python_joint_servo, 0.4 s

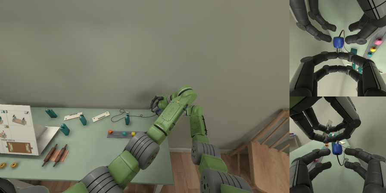R joints 13 36 9 43 135 -131 44, 611 -73 101, -1 100 -4, 100 1 0, 31, tips 18 -23 131, 18 23 131, -18 24 131, -18 -24 131. L joints -41 39 36 36 9 -143 71, 613 -36 149, 38 58 -72, -93 25 -29, 0, tips 18 7 130, 18 -7 130, -18 -6 130, -18 6 130. Torso joints 628. Base. Camera 119 0 663, 76 2 -66, 3 -100 0
right.servo_j([0.230, 0.628, 0.151, 0.745, 2.349, -2.281, 0.769])
right.gripper.move(0.031)
right.move_thumb(0.018, -0.023, 0.131)
right.move_index(0.018, 0.023, 0.131)
right.move_middle(-0.018, 0.024, 0.131)
right.move_ring(-0.018, -0.024, 0.131)
left.servo_j([-0.717, 0.685, 0.630, 0.620, 0.150, -2.490, 1.237])
left.gripper.move(0.000)
left.move_thumb(0.018, 0.007, 0.130)
left.move_index(0.018, -0.007, 0.130)
left.move_middle(-0.018, -0.006, 0.130)
left.move_ring(-0.018, 0.006, 0.130)
torso.move(0.628)
base.move(0.000, 0.000, 0.000)

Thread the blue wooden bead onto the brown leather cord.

right.move_index(0.018, 0.024, 0.131)
left.servo_j([-0.693, 0.631, 0.686, 0.664, 0.214, -2.480, 1.238])
left.move_thumb(0.018, 0.005, 0.129)
left.move_index(0.018, -0.004, 0.128)
left.move_middle(-0.018, -0.002, 0.127)
left.move_ring(-0.018, 0.002, 0.127)
